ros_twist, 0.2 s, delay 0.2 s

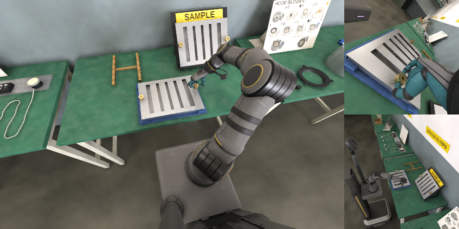R 455 -88 58, 0 -1 -100, 11 99 -1, 13, tips 14 21 91, 14 56 92, 6 38 53. Base. Camera 5 144 602, 49 -11 -87, -22 -98 0

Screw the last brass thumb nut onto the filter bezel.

twist: {linear: {x: 0.000, y: 0.000, z: -0.023}, angular: {x: 0.00, y: 0.00, z: 0.00}}
gripper: {position: 0.000}
thumb: {thumb_x: 0.000, thumb_y: 0.000, thumb_z: 0.000}
index: {index_x: 0.000, index_y: 0.000, index_z: 0.000}
middle: {middle_x: 0.000, middle_y: 0.000, middle_z: 0.000}
cmd_vel: {linear: {x: 0.000, y: 0.000}, angular: {z: 0.00}}
